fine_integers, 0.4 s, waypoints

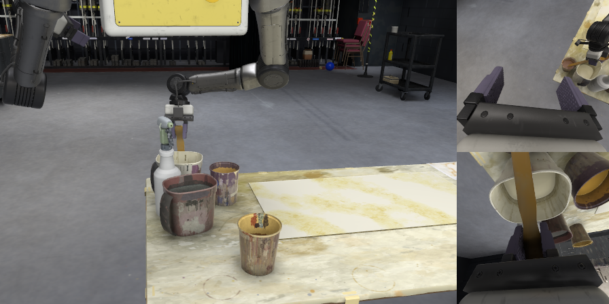R 357 -83 237, -31 11 -95, -32 -95 -1, 26. L 550 207 565, 40 -77 -50, -90 -24 -36, 94. Base. Camera -917 187 665, 88 -31 -35, -33 -94 2
35738,-8347,23734,-30031,4843,5024,2620,55035,20709,56504,17986,-16994,13441,9400,0,0,0

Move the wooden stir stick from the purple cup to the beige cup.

35713,-8400,23805,-30105,4779,5041,3939,55032,20709,56406,17985,-16995,13441,9400,-44,12,-2
